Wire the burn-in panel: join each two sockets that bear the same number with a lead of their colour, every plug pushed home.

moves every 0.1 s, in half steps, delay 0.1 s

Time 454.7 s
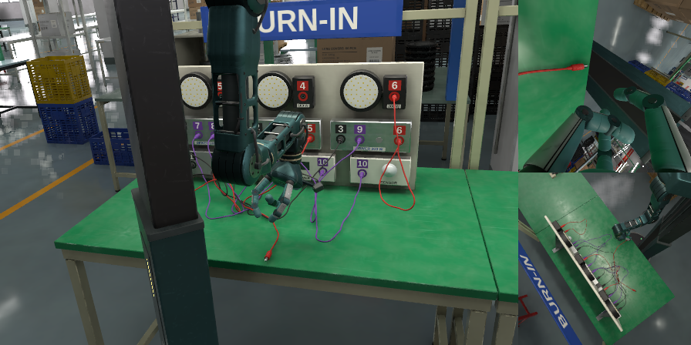C523 R491640512456570444457429445037t500530606i522513652m478513652e477588477

R500532500e500534500
R500536500e500540500
R500528500e500530500
R500514500e500516500
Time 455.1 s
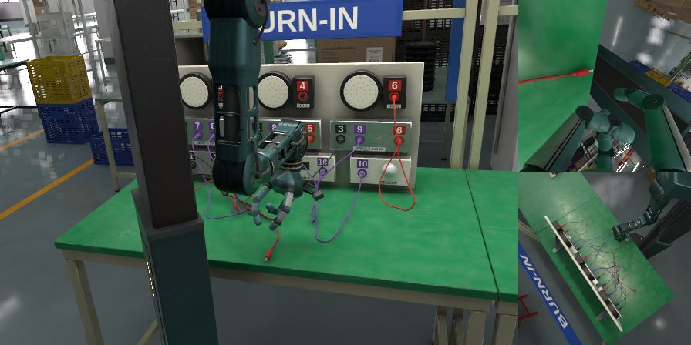C523 R491647512456570444456429445037t500530606i522513652m478513652e477594477

hold
hold
R500516500
R500532500
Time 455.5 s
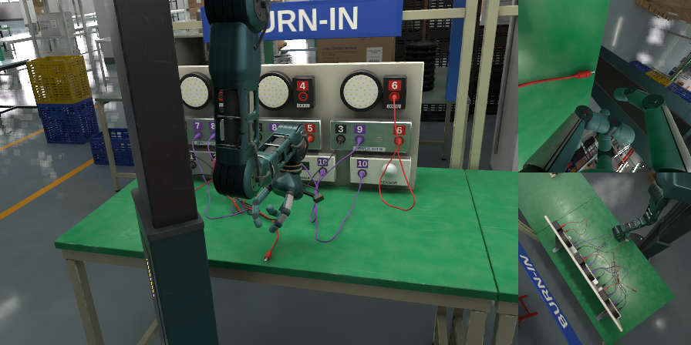C523 R491649512456570444456429445037t500530606i522513652m478513652e477596477

R500538500
R500532500
R500522500
R500514500
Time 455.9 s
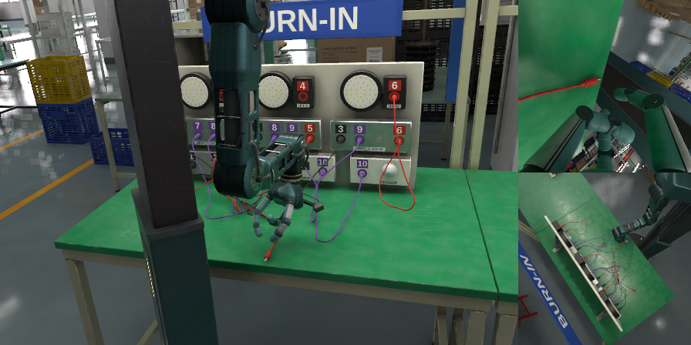C523 R491655512456570444457429445037t500530606i522513652m478513652e478596477

hold
hold
hold
hold
hold
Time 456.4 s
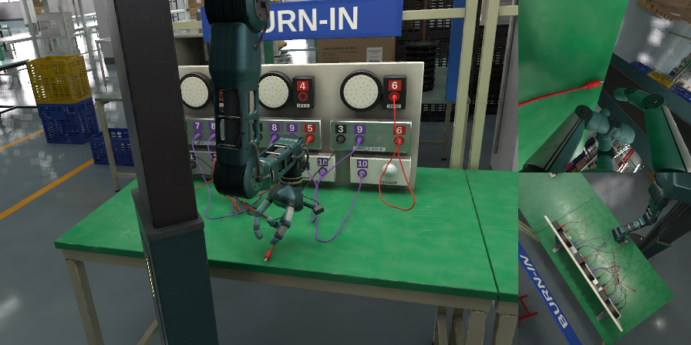C523 R491656512456570444456429445037t500530606i522513652m478513652e478596477

hold
R500514500
R501528498
R500538497
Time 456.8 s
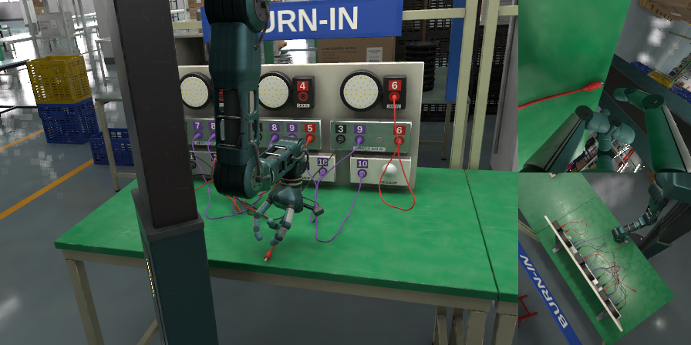C523 R491659512456570444457429445037t500530606i522513652m478513652e478596477

R500540497
R500536500501502498500
R500528500
R500520500
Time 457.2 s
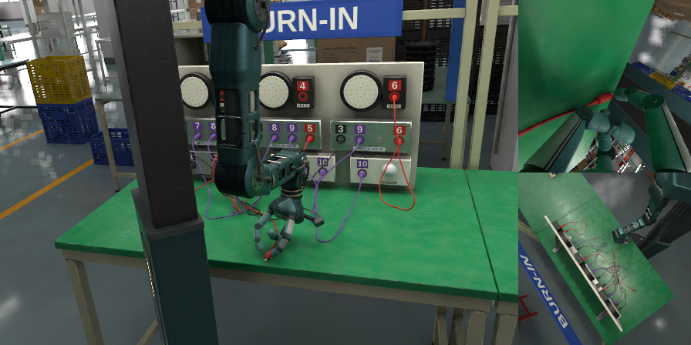C523 R491666512456571445456429445037t500530606i522513652m478513652e478596478

R500512500500500500500
hold
hold
R500500500
hold
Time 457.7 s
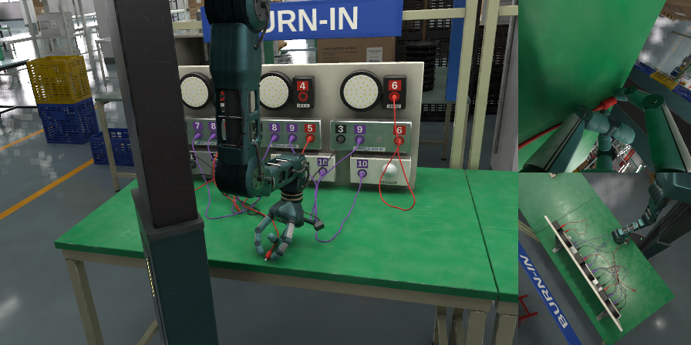C523 R491668512455571445456429445037t500530606i522513652m478513652e478596479

hold
hold
Ri491495500m509495500
Ri480488491m520488491
Ri478487487m522487487
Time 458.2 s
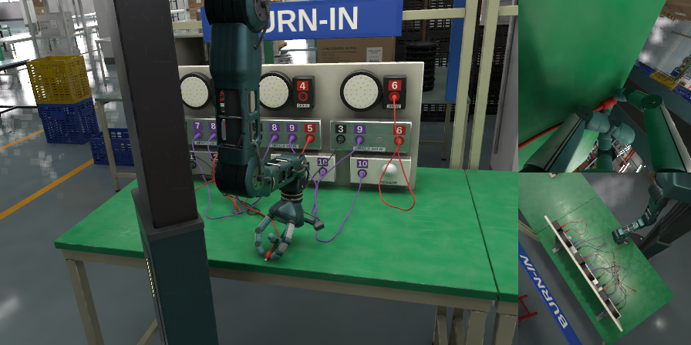C523 R491668512455571445456429445032t500530606i518511653m482510653e478596478

Ri478487486m522488486
Ri479488485m521488485
Ri479488485m520488485
hold
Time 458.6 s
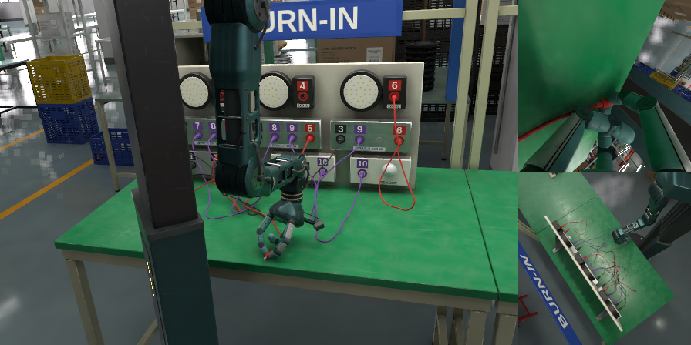C523 R491668512455570445456429445021t500530606i513507650m489506648e478596478

hold
Rm520488485
hold
hold
R502488501
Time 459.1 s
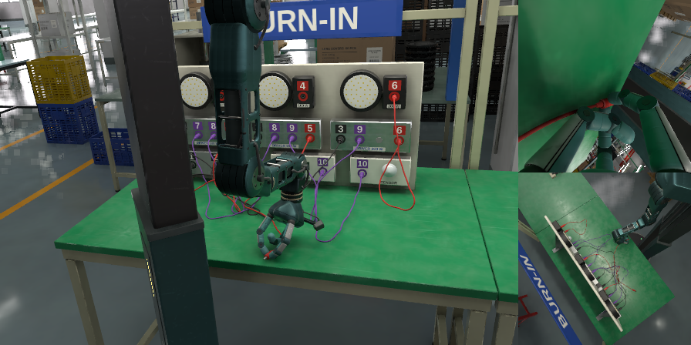C523 R491668512455570445456429445021t500530606i513507650m490506648e478596478

R502474501
R500452500
R498440499
R498456499
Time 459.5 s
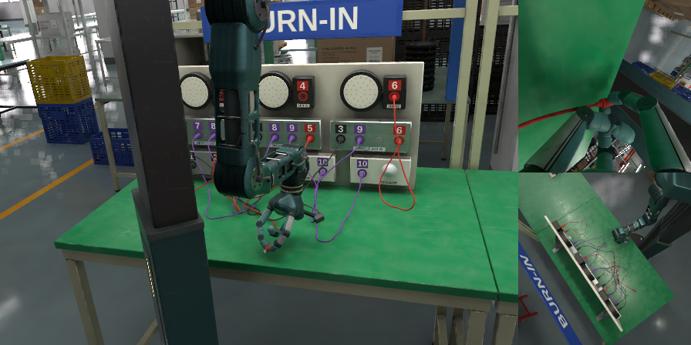C523 R491659512456571445456430445021t500530606i513507650m490506648e477596477

hold
hold
R502500501
R499498504499502502500
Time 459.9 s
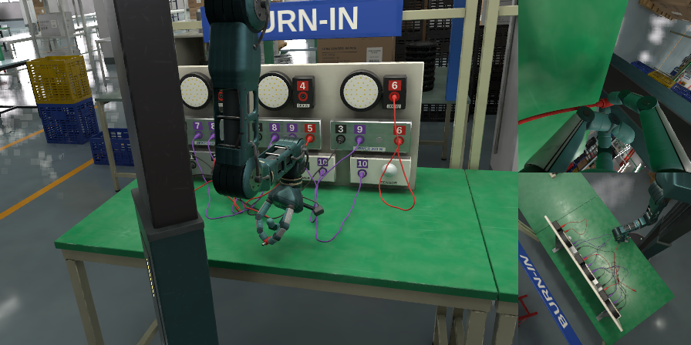C523 R491657512456571445456429445021t500530606i513507650m490506648e477596476

R488492518496514499500
R471486536491530498500
R457480553486546499500
R447474566483556499500
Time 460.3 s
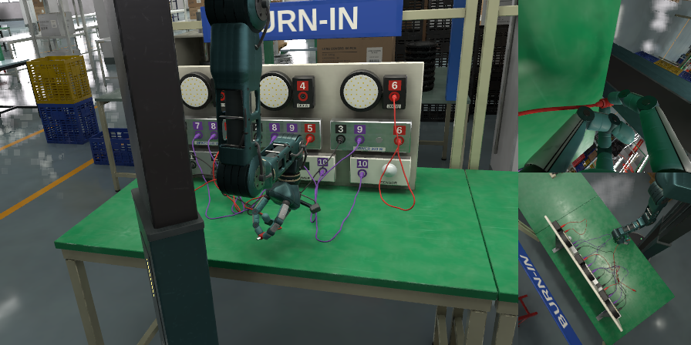C523 R485654519446568451446427459021t500530606i513507650m490506648e480596480

R442472572482560501500
R440470572482562503500
R440470572482564506500
R440470572483564509500
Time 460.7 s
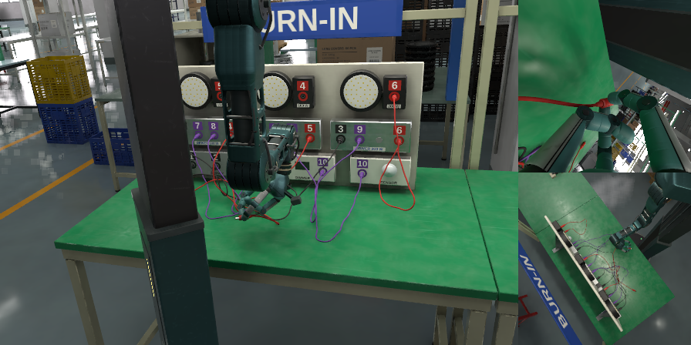C523 R474648533429562467437423491021t500530606i513507650m490506648e483597486

R438470571484562510500
R437470570483562512500
R435470571486562514500
R437470572487562516500
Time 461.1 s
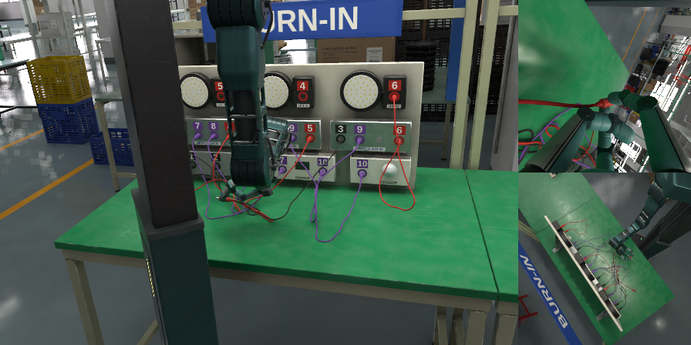C523 R458641550415553500450420532021t500530606i513507650m490506648e484597491

R440466572489562514500
R444460573489562514500
R458448574486562514500
R476436575483562515500
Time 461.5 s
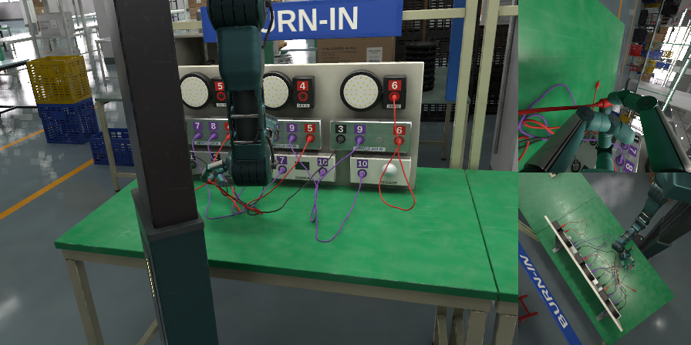C523 R447634565417547529473420554021t500530606i513507650m490506648e484597492

R494426575482560513500
R507420572479556514500
R513418570477554515500
R516416569478552518500
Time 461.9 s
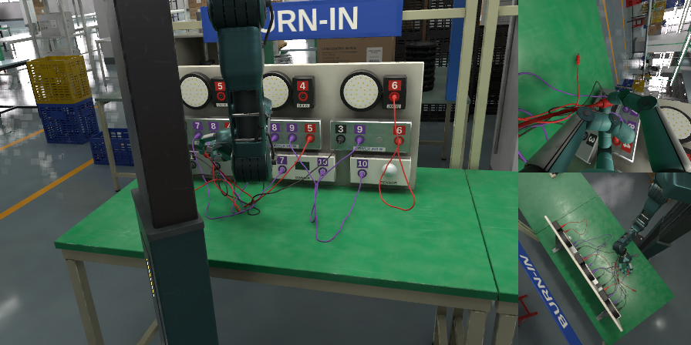C523 R447616583433547558512430570021t500530606i513507650m490506648e484596499

R516418569481554521500
R516418569482554522500
R515420571484554523500
R517422572487552523500
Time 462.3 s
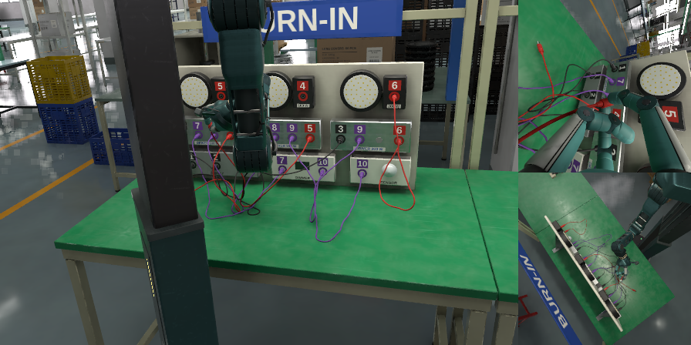C523 R451598598452547574549444567021t500530606i513507650m490506648e485594510

R517434572491544521500
R518448571495536516500
R517470562497522510500
R516486551499512504500
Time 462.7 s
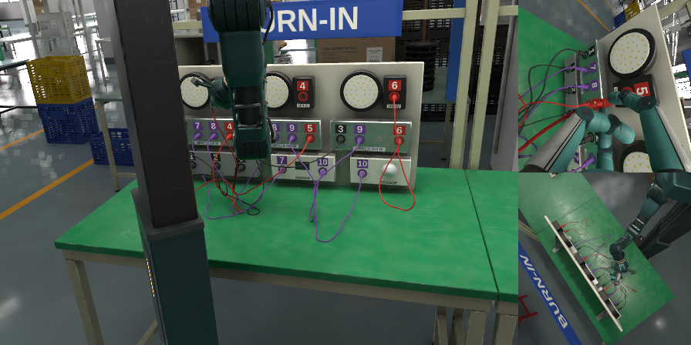C523 R455587613467546582571454554021t500530606i513507650m490506648e485590521

R512494536
R507498521
R502500510502500501500
hold
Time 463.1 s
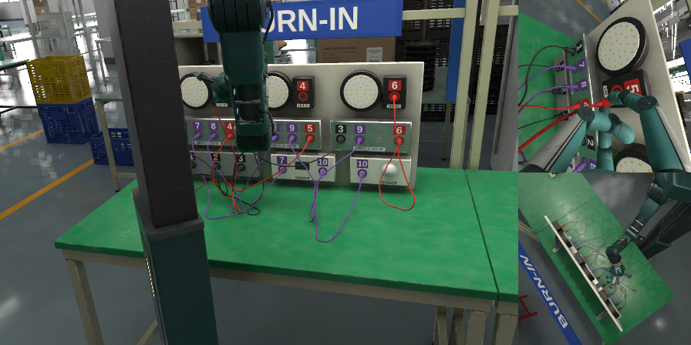C523 R457586619468546583572455553021t500530606i513507650m490506648e485589525

hold
hold
hold
R497504507497500500500
R492508517493502502500
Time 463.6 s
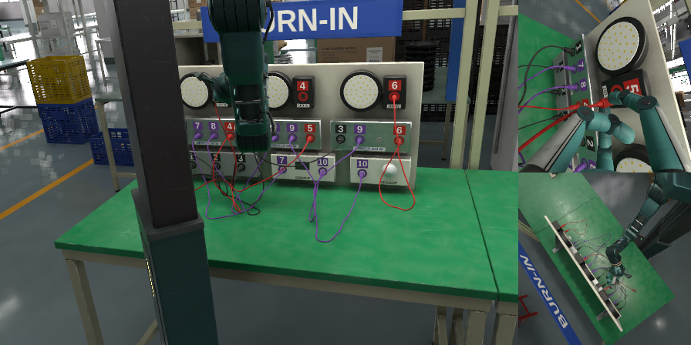C523 R457586619468545583572455552021t500530606i513507650m490506648e485589525

R488508521490502502500
R489508520493502502500
R492506514496500502500
R495504509496500502500
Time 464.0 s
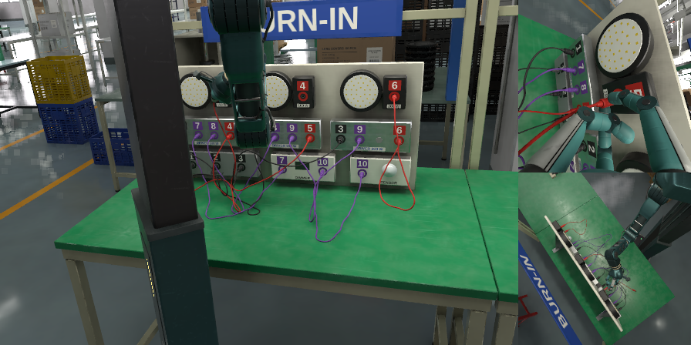C523 R454589623468549581574459554021t500530606i513507650m490506648e485587529

R501500506
R502500504
R503500505
R502500507
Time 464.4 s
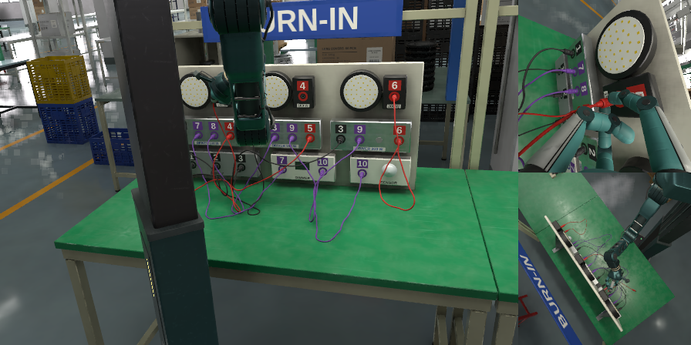C523 R454589624468550580574460554021t500530606i513507650m490506648e485586531

R501500508
R501498508
R504498508
R504498508
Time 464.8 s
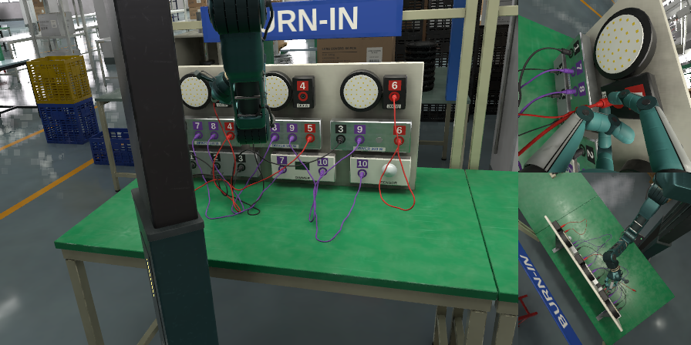C523 R455589626468550580574460554021t500530606i513507650m490506648e485585532

R503502505
R503502505
hold
hold
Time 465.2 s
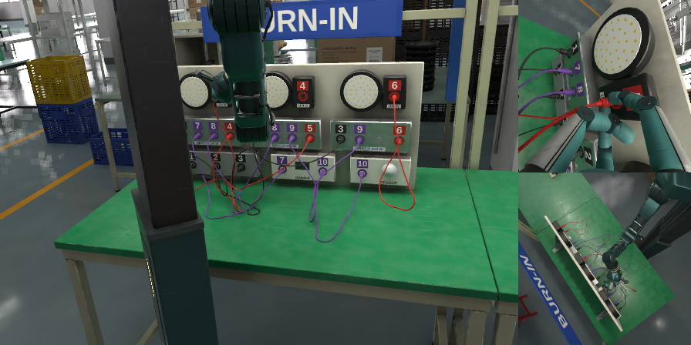C523 R455589627468550580574460555021t500530606i513507650m490506648e485585533

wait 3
R503502505
hold
R505502507
R505502507
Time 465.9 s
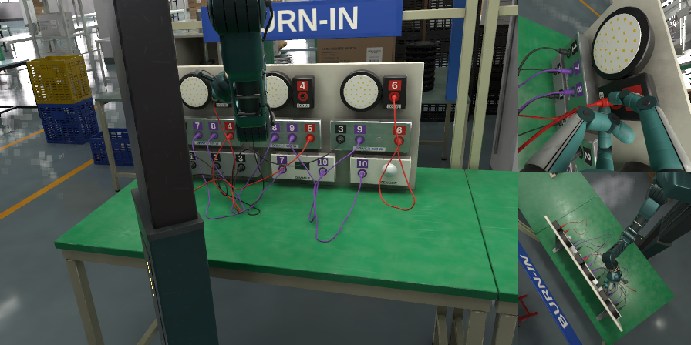C523 R455589627468550580574460555021t500530606i513507650m490506648e485584533

hold
R503502505
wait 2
R503502503501498498500
R503502500504494498500
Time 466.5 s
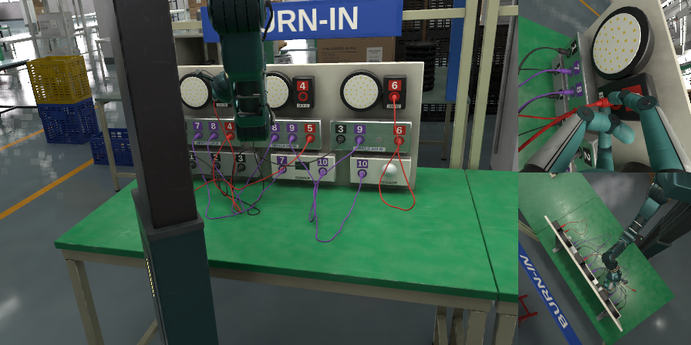C523 R455588627468550580574460555021t500530606i513507650m490506648e485584533

R503502503
R505500507
R505500509
R506500512
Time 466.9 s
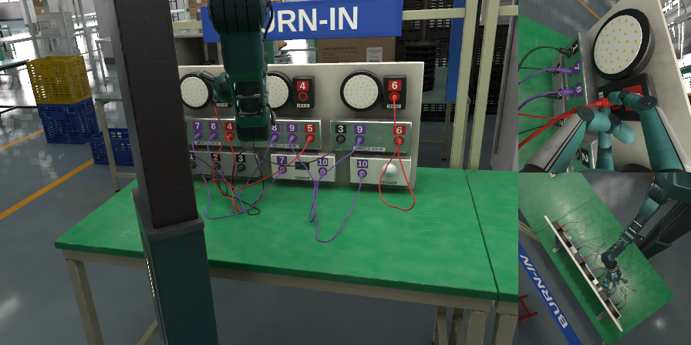C523 R455589627466549580572459556021t500530606i513507650m490506648e486584533

R504500514
R504500514
R504500511
R503500505
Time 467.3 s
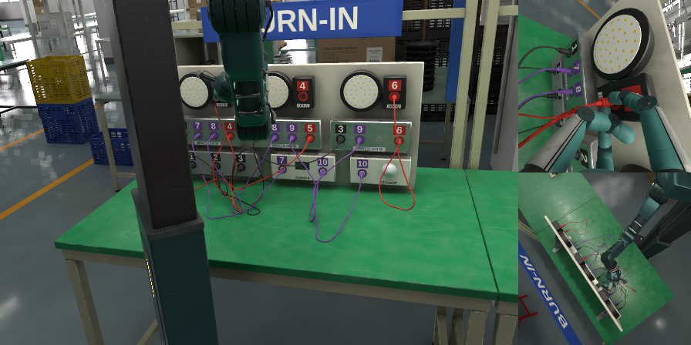C523 R455589628465549580572459556021t500530606i513507650m490506648e486584534

R502502501
R500502500
hold
R501500498
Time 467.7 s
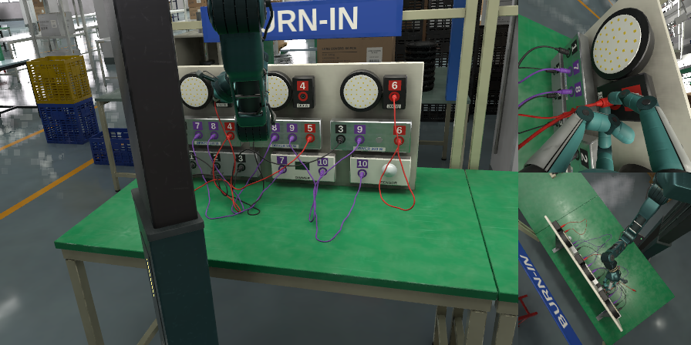C523 R455589628466549580572458556021t500530606i513507650m490506648e486584533

hold
hold
Ri497498496m504498495
Ri511506498m489506498
hold
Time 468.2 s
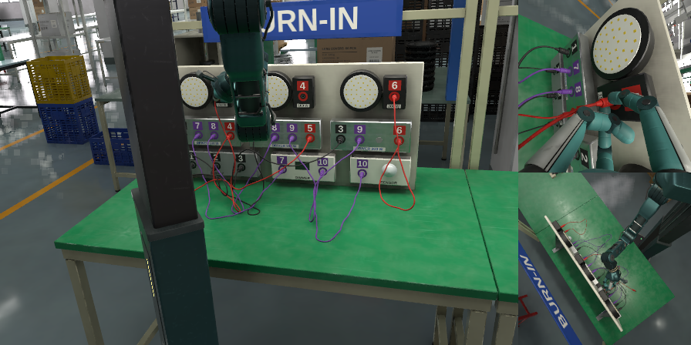C523 R455589628466549580572459556022t500530606i514508649m489506647e486584533

Ri511506497m489506497
Ri506504502m490506502
Ri501501504m496503505
Ri498499505m501499505
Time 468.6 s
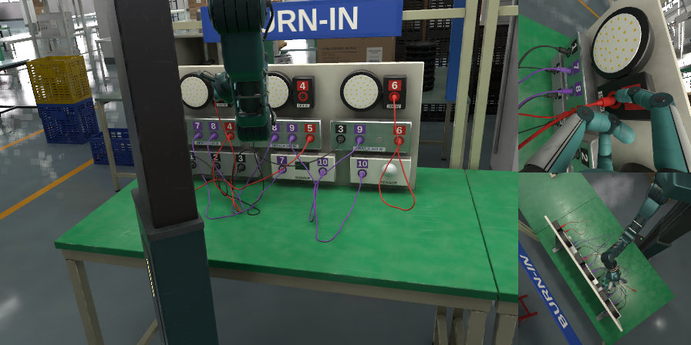C523 R456589627466549580572459556041t500530606i525514648m476514646e486584533

Rm503499504
R500500500m502499503
Ri499499501
hold
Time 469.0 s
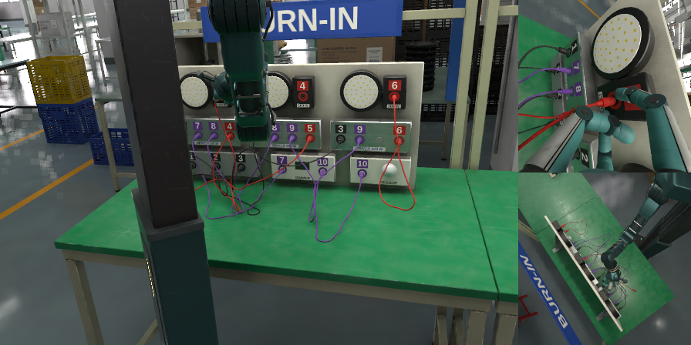C523 R455589628466549580572459556038t500530606i523513652m477513651e486584533

hold
R496500492503500500500
R492502481
R490502477504502498500
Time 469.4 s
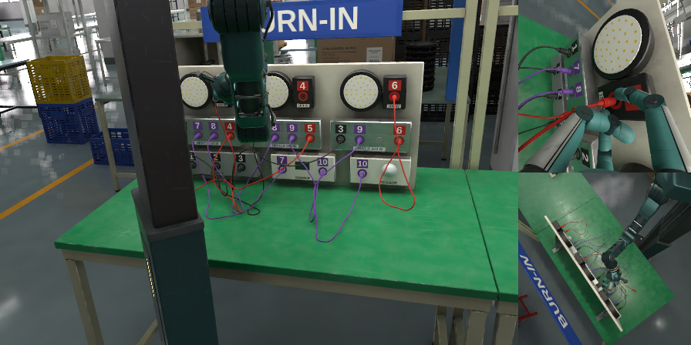C523 R455589626466548581572458555038t500530606i522513653m478513652e485585531

R490502477506502499500
R490502477506502499500
R491502480
R494500488
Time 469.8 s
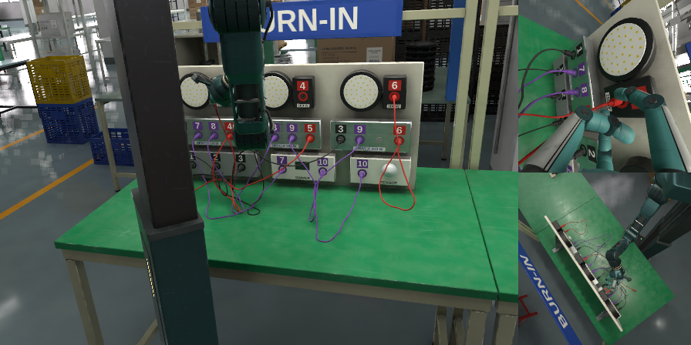C523 R453589622467546583572456553038t500530606i522513653m478513652e484588527

R498500496501500498500
hold
hold
hold
Ri486492499m513492500
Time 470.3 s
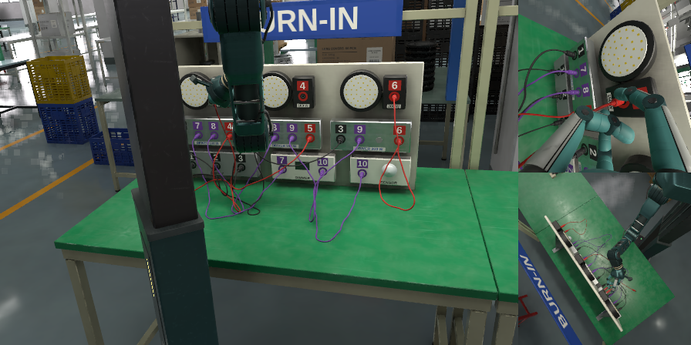C523 R452589621468545583572455553038t500530606i522513653m478513652e484589525

Ri479488489m521488490
Ri478487488m522487488
Ri481489487m519489487
Rm515491489
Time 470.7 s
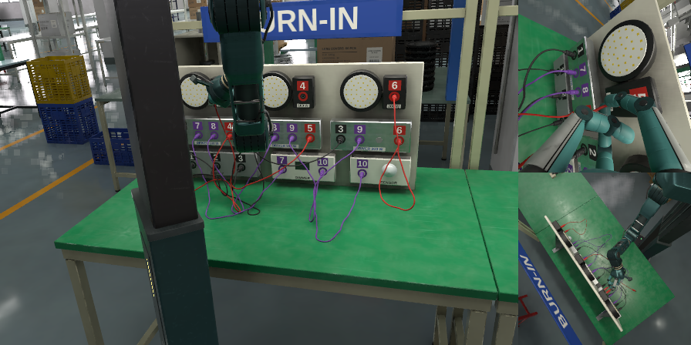C523 R453589621468545583572455552014t500530606i506504647m493504647e484588525

Ri482489487
Ri480489483m514492490
hold
hold
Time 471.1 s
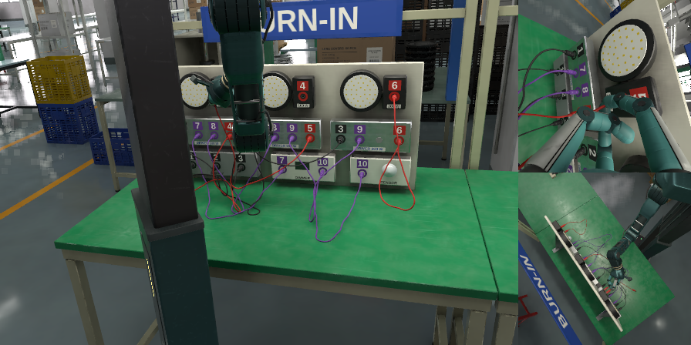C523 R453589621468545583572455552012t500530606i505503646m493504647e484588525

R498498499
R499498502
R501496508
R505498517
R507498523
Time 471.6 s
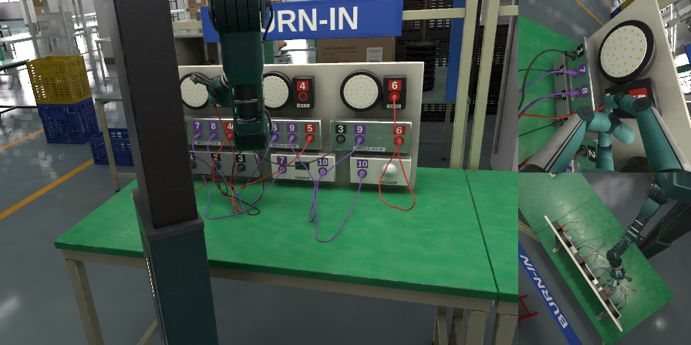C523 R452589622467546583572455553012t500530606i505503646m494504647e484588526

R509500530m519489485
R509502533
R511500534m519489485
hold
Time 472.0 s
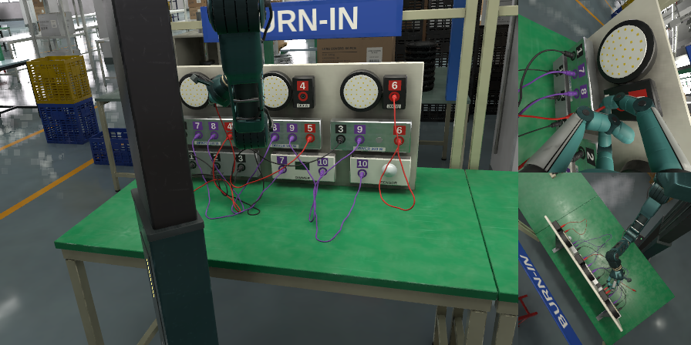C523 R452589623467546582571455554012t500530606i505503644m494504646e484587529

hold
hold
hold
R508498519
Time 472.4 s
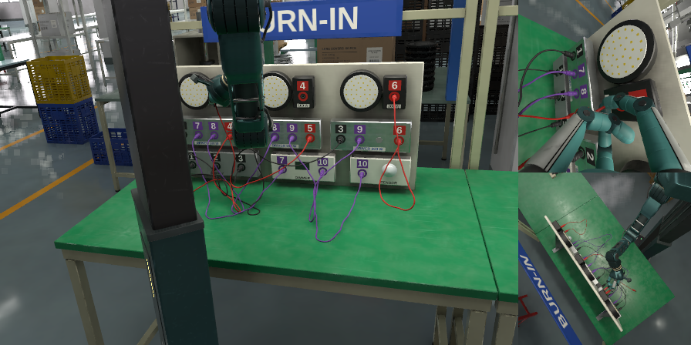C523 R452589623467546582571455554012t500530606i505503644m494504646e484587529

R505498507
R501500498
R501498493
R499498492
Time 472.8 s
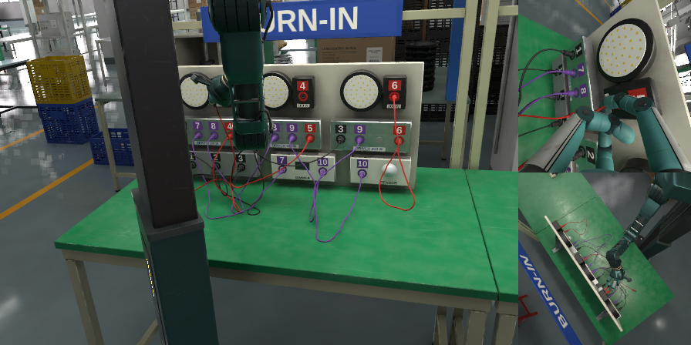C523 R453589623468545583572455552012t500530606i505503645m494504646e484588526

hold
hold
hold
Ri495497501m502499502
Ri513508506m487508505
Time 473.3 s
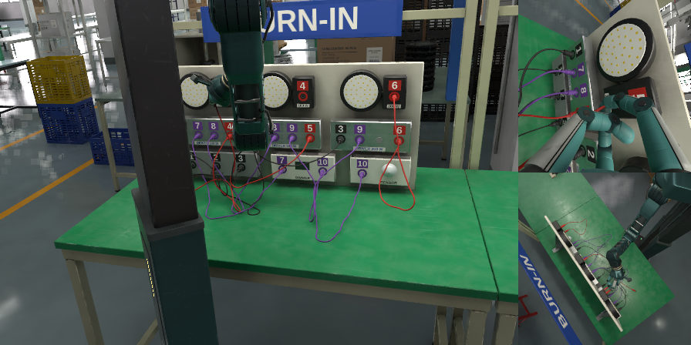C523 R453589622468545583572455552012t500530606i505503645m494504646e484588526

Ri516509506m485508505
Ri517510504
hold
Ri504502501m497502501
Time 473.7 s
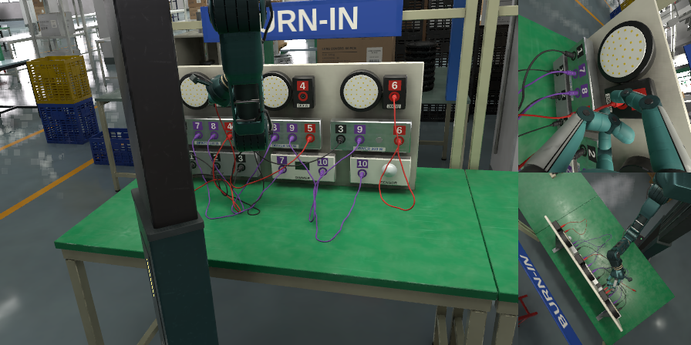C523 R452589621468545583572455553033t500530606i519511652m481511652e484588526

hold
hold
hold
R500498497
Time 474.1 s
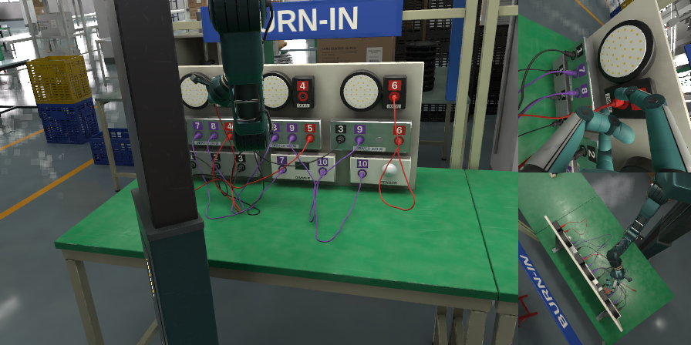C523 R452589622468545583572455553038t500530606i523513652m478513653e484588526

R501500496
hold
hold
hold
